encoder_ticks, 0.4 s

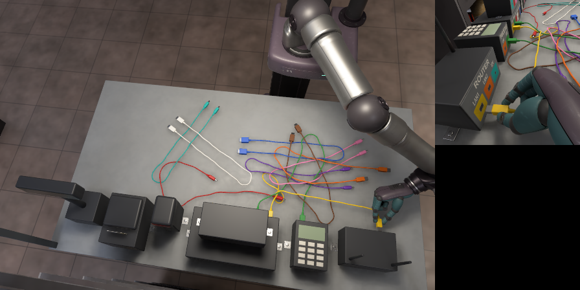R joints -29 91 48 61 74 -100 23, 556 320 838, 73 -8 -68, -9 -100 3, 2, tips 15 35 125, 15 59 127, 6 45 62, -10 43 56, -22 42 51. Torso joints 761. Base. Camera 839 -90 1950, -38 -13 -91, -17 98 -7
1722,3080,2599,2741,2894,912,2311,2,15,35,125,15,59,127,6,45,62,-10,43,56,-22,42,51,761,0,0,2048

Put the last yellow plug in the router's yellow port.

1725,3078,2599,2747,2894,913,2314,0,19,55,118,19,39,119,6,45,62,-10,44,55,-21,41,52,761,0,0,2048
